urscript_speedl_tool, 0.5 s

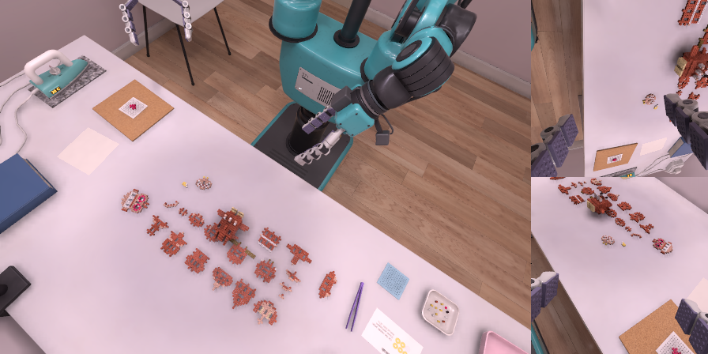R -225 423 555, 16 60 -78, -98 3 -18, 116. L 127 468 305, -52 85 -2, -27 -18 -95, 92. Camera 651, 7 91 42, 100 -7 0

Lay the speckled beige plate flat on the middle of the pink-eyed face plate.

speedl(in_tool([0.000, 0.000, 0.000, 0.00, 0.00, 0.00]), a=5) # right
rq_move(0) # right
speedl(in_tool([-0.064, 0.034, 0.081, 0.09, 0.26, 0.65]), a=5) # left
rq_move(88) # left
